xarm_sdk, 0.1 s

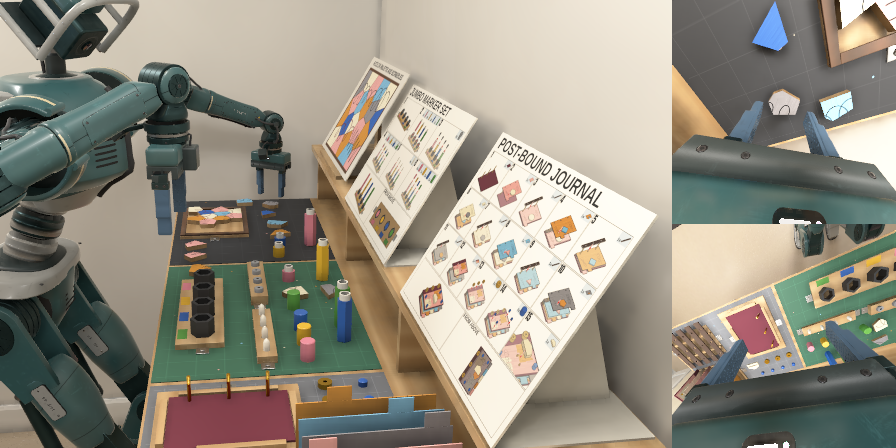R 311 -332 290, 1 0 -100, 0 100 0, 110. L 395 664 49, -1 0 -100, -91 42 1, 58. Base. Camera 550 -1457 652, 2 95 -31, 100 -1 2
right.set_servo_cartesian([310.7, -331.6, 289.6, -179.8, 0.6, 180.0])
right.set_gripper_position(850)
left.set_servo_cartesian([395.0, 663.8, 48.9, 179.5, -0.1, -115.0])
left.set_gripper_position(447)
base.move(0.0, 0.0, 0.0)

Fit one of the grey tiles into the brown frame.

right.set_servo_cartesian([310.6, -331.5, 289.8, -179.8, 0.6, 180.0])
left.set_servo_cartesian([395.1, 663.4, 45.9, 179.5, 0.0, -115.0])
base.move(0.0, 0.1, 0.0)
